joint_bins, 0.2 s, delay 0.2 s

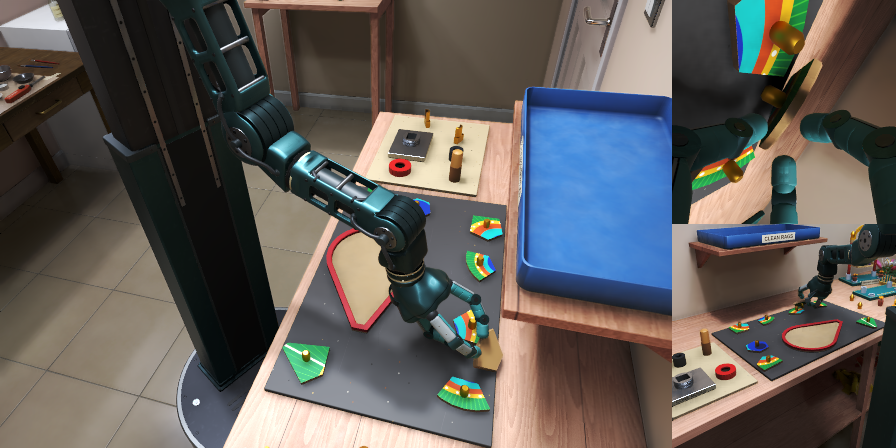R joints -11 11 68 1 -69 -7, 554 107 59, 73 23 -64, 61 19 77, 28, tips 0 -22 153, 19 11 152, -19 11 152. Torso joints 836. Base. Camera 763 -339 723, -57 49 -66, 69 72 -6

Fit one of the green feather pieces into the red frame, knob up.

128 132 118 129 133 127 48 128 128 128 128 128 128 128 128 128 128 128 128 128
